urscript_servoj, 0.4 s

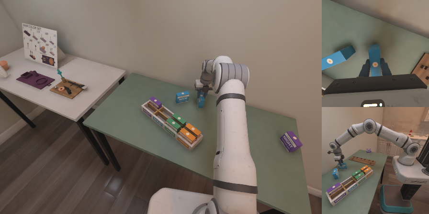R joints -1 62 60 0 57 -7, 765 9 889, 0 1 -100, 13 -99 -1, 29. Torso joints 558. Base. Camera 2 162 1588, 67 10 -74, 15 -99 0
servoj([-0.0111, 1.0872, 1.0534, 0.0071, 0.9968, -0.1255])
rq_move(188)
set_torso([0.558])
set_base([0.000, 0.000, 0.0000])

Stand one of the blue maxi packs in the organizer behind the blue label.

servoj([-0.0380, 0.9549, 1.1155, 0.0073, 1.0674, -0.2389])
rq_move(194)
set_base([0.000, 0.000, -0.0006])
